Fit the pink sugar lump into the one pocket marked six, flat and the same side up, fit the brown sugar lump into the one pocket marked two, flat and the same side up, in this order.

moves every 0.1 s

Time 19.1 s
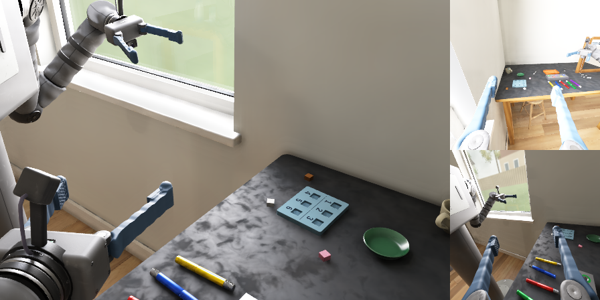C529 R465575356514513598599497486124e381603298 L459568498570512430429516431124e356615516

L500500500500500500460
L505502495501500501460
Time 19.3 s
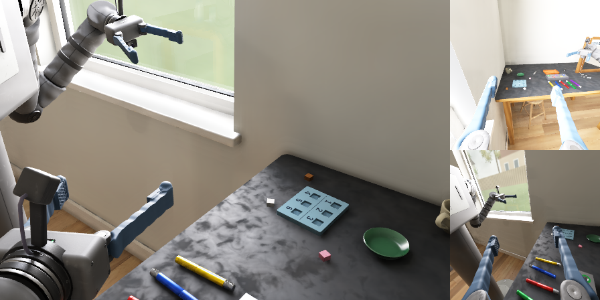C529 R465575356514513598599497486124e381603298 L459568498570512430429516431124e356615516

L512505487502500502460
L523509476504501504500
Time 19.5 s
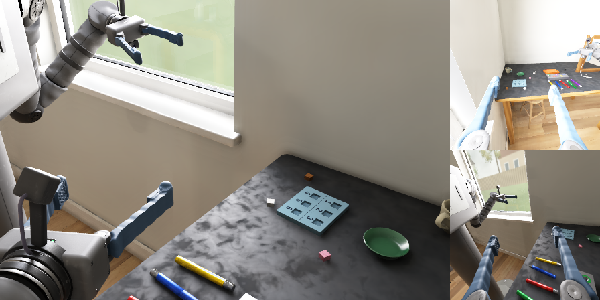C529 R465575356514513598599497486124e381603298 L461569496570514430429516432100e357615517

L532512466506501506460
L540516459508502508460
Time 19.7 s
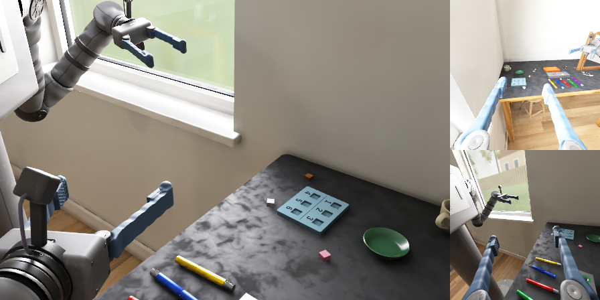C529 R465575356514513598599497486124e381603298 L466571490569518430428516433084e360615519

L544517454510502509460e549496529
L546519450512502510460e559492532
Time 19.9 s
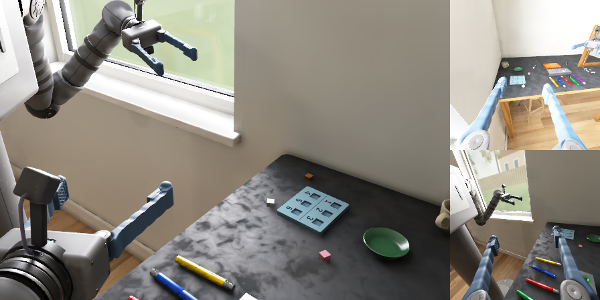C529 R465575356514513598599497486124e381603298 L474574483567525430426516435082e367614523

L546519449513502511460e569488533
L546519449514502511460e577483532
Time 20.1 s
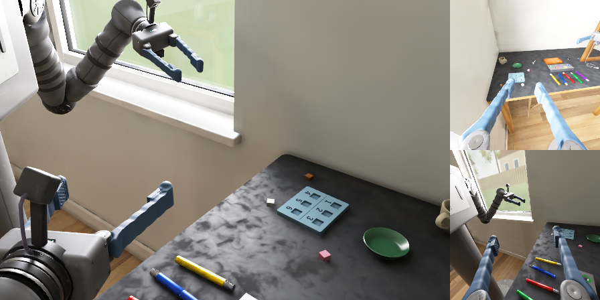C529 R465575356514513598599497486124e381603298 L481577474564534431424516437036e377613528

L546519449514502512485e585478527
L547519450514502513500e591474519
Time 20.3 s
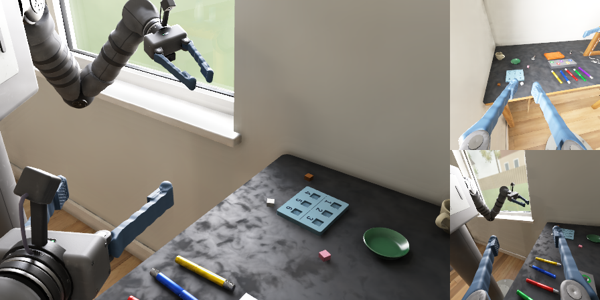C529 R465575356514513598599497486124e381603297 L488580466560543433422515440032e390610533

L547520450514503513500e594471508
L547520451515503513500e594470496
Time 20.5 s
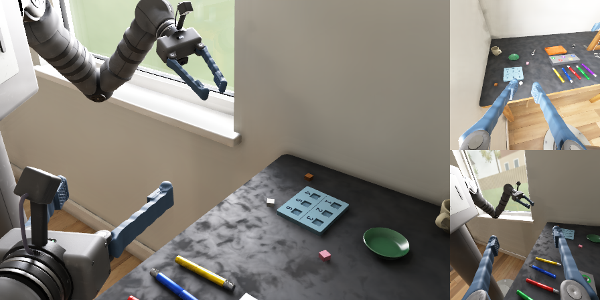C529 R465575356514513598599497486124e381603297 L496583458556552435420514442032e404606535

L547520450515503513500
L546520450515503513500e588464480
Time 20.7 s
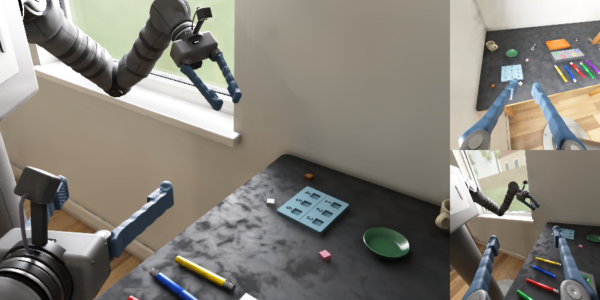C529 R465575356514513598599497486124e381603297 L503587450550561439418512445032e419602534

L545521449514503513500e584455479
L545523450514503513500e577451475
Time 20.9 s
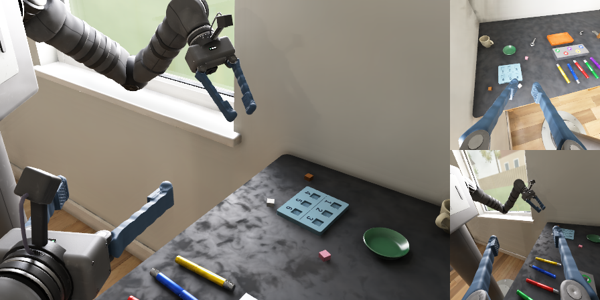C529 R465575356514513598599497486124e381603297 L510590442544569443416510447032e433596530

L545524450514503513500e572448470
L544526451514503513500e566449463
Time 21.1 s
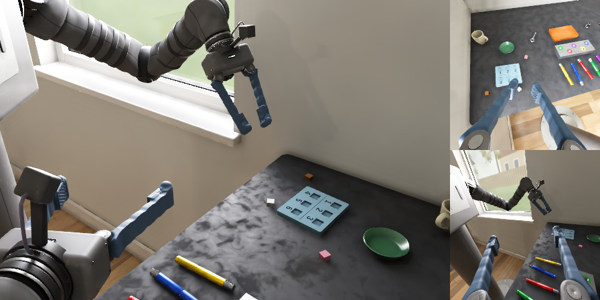C529 R465575356514513598599497486124e381603297 L517594434538576448414508449032e445588526

L543527451513503512500e559454453
L542528451512503511500e552457447
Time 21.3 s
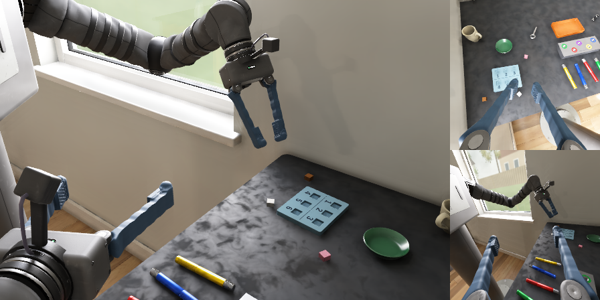C529 R465575356514513598599497486124e381603297 L524598427531583453413505451032e455580520

L541530451511503511500
L540532451511503510500
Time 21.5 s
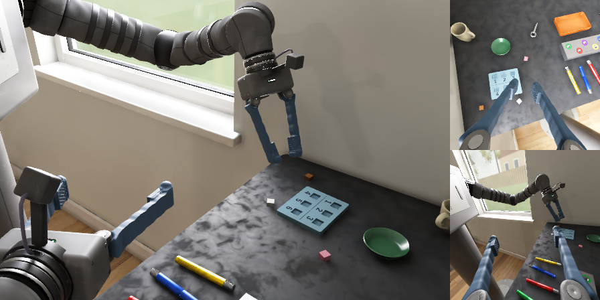C529 R465575356514513598599497486124e381603297 L531603419525587458412503453032e462574511

L538535451510503509500
L535539451508502507500e522480424
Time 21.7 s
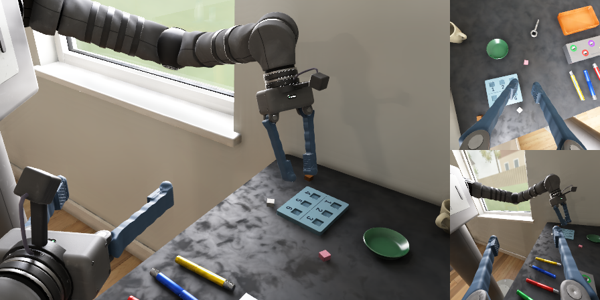C529 R465575356514513598599497486124e381603297 L537609411519590462411500455032e468569499

L532542452e513486428
L528543456
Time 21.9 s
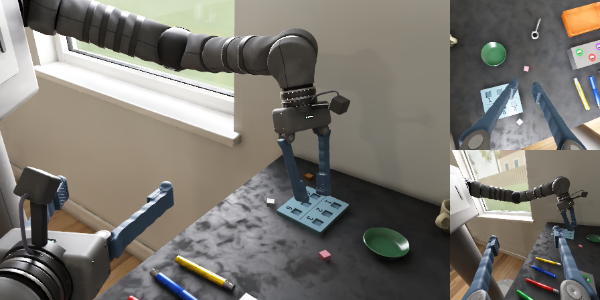C529 R465575356514513598599497486124e381603298 L542615404516592465410499456032e471566487

L523543462
L517538469
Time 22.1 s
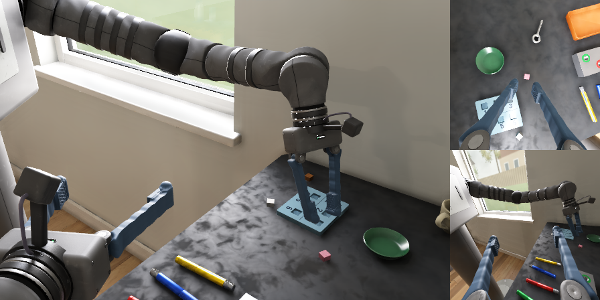C529 R465575356514513598599497486124e381603298 L546622398516592465410499456032e471566477

L512532475
L507522483
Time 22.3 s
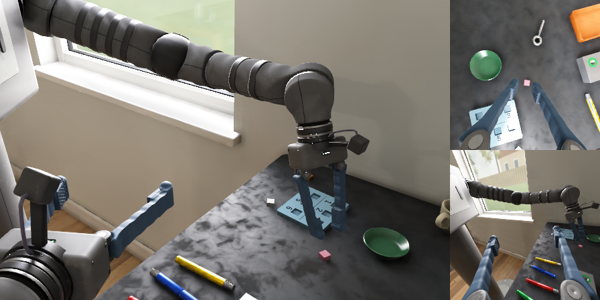C529 R465575356514513598599497486124e381603298 L548627394517592465410499456032e471566469

L504513490
hold
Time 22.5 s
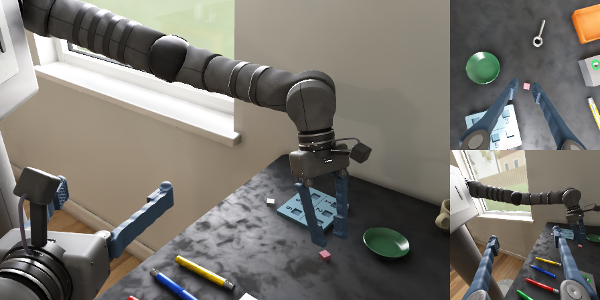C529 R465575356514513598599497486124e381603298 L548629393517592465410499455032e470566466

hold
hold
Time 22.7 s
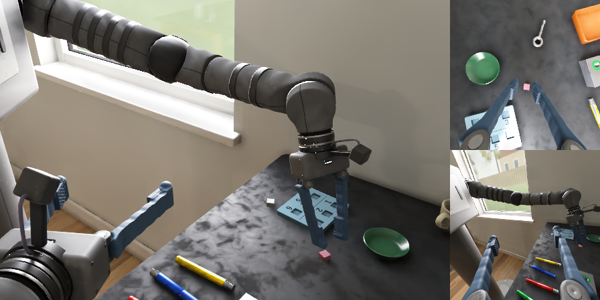C529 R465575356514513598599497486124e381603298 L548629393517592465410500455032e470566465

hold
L499506496
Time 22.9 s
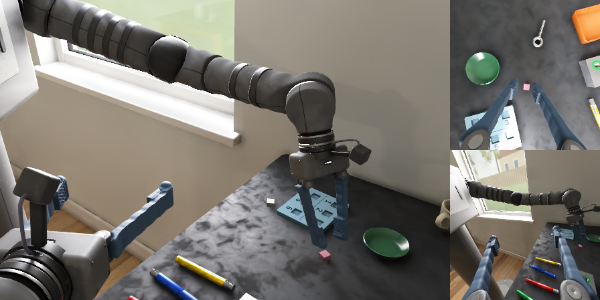C529 R465575356514513598599497486124e381603298 L548629393517592465411500455032e470566465

L498511492
L498516490500499500500
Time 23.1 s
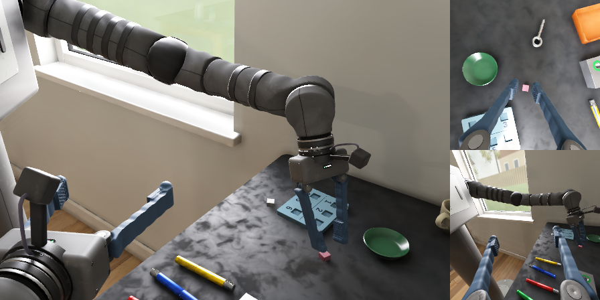C529 R465575356514513598599497486124e381603298 L548631391517592465411500455032e470567464

L499517492
L499516495
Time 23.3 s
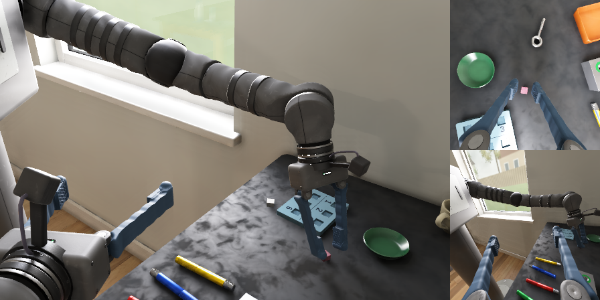C529 R465575356514513598599497486124e381603298 L548634390518592465411500455032e469567462

L499513498
hold
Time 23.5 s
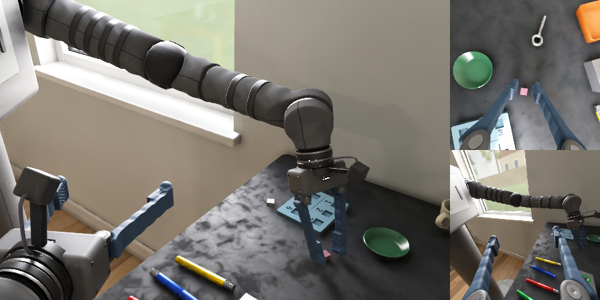C529 R465575356514513598599497486124e381603298 L548636390518592465411500455032e468568461

L500504500
hold
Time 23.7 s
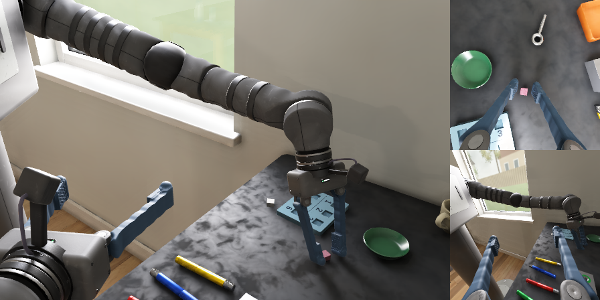C529 R465575356514513598599497486124e381603298 L548637390518592465411500455032e468568461

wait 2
L500500500501500500480
hold
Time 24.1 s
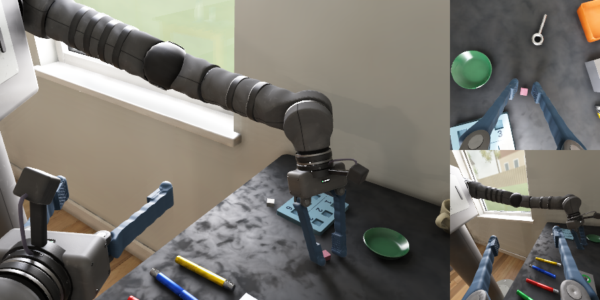C529 R465575356514513598599497486124e381603298 L548637390518592465411500455032e468568460

hold
L500500500500500500500
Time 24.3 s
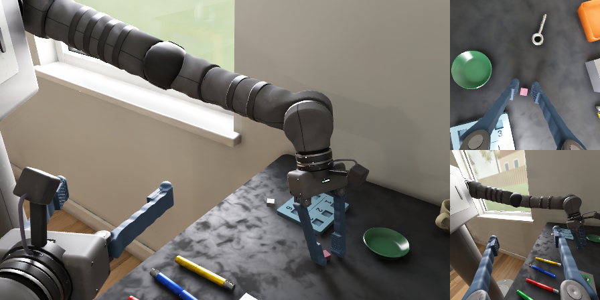C529 R465575356514513598599497486124e381603298 L548637390518592466411500455019e468568460

hold
hold
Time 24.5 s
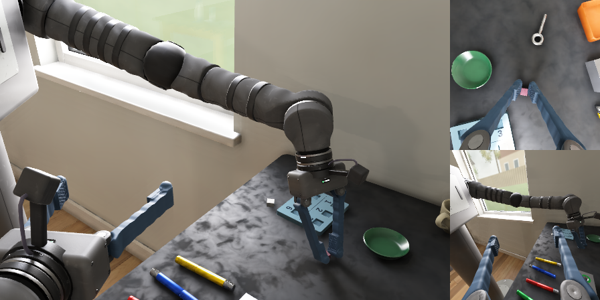C529 R465575356514513598599497486124e381603298 L548637390518592466411500455015e468568460

L500499500
L500491501500500500496
L499482504500498500500
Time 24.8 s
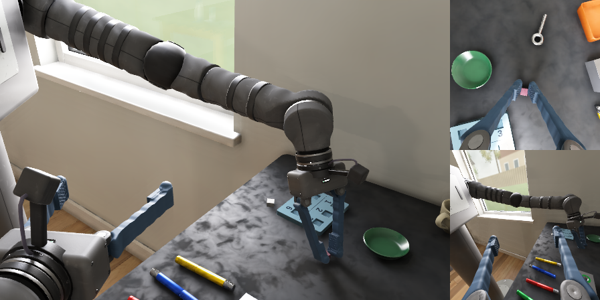C529 R465575356514513598599497486124e381603298 L548636390518592465411500455015e468568460

L496478519500493500500
L492480537500487500500
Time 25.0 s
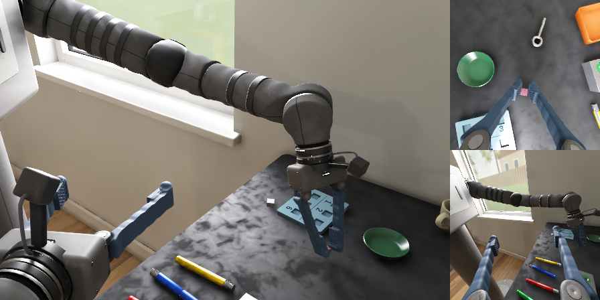C529 R465575356514513598599497486124e381603298 L548632391519592466412501453015e469568464

L488488554500482501500e501513574
L485494562500478501500e498509578
